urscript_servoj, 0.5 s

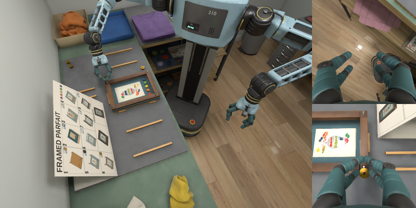R joints 87 96 -110 103 -70 46 -141, 428 -422 874, 35 35 -87, 71 -71 0, 0, tips 18 -7 130, 19 6 130, -19 19 132, -19 -18 132. L joints 70 86 -84 129 -109 68 -53, 403 313 905, 24 -4 -97, -17 -99 0, 55, tips 19 35 131, 19 -35 131, -19 -35 131, -19 35 131. Torso joints 705. Base. Camera 908 134 1636, -49 -24 -84, -43 90 -1
servoj([1.5130, 1.6740, -1.9138, 1.7979, -1.2248, 0.7952, -2.4601]) # right
rq_move(255) # right
set_thumb([0.018, -0.007, 0.130]) # right
set_index([0.019, 0.006, 0.130]) # right
set_middle([-0.019, 0.019, 0.132]) # right
set_ring([-0.019, -0.018, 0.132]) # right
servoj([1.2168, 1.5084, -1.4746, 2.2562, -1.9015, 1.1841, -0.9313]) # left
rq_move(130) # left
set_thumb([0.019, 0.035, 0.131]) # left
set_index([0.019, -0.035, 0.131]) # left
set_middle([-0.019, -0.035, 0.131]) # left
set_ring([-0.019, 0.035, 0.131]) # left
set_torso([0.705])
set_base([0.000, 0.000, 0.0000])

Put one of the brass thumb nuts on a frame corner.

servoj([1.5002, 1.6338, -1.9154, 1.7956, -1.2415, 0.7672, -2.4207]) # right
set_thumb([0.018, -0.006, 0.130]) # right
set_index([0.019, 0.003, 0.128]) # right
set_middle([-0.019, 0.011, 0.130]) # right
set_ring([-0.019, -0.011, 0.129]) # right
servoj([1.2168, 1.5090, -1.4747, 2.2570, -1.9019, 1.1840, -0.9311]) # left
rq_move(129) # left
set_thumb([0.019, 0.036, 0.131]) # left
set_index([0.019, -0.036, 0.131]) # left
set_middle([-0.019, -0.036, 0.131]) # left
set_ring([-0.019, 0.036, 0.131]) # left
set_base([0.000, 0.000, -0.0001])
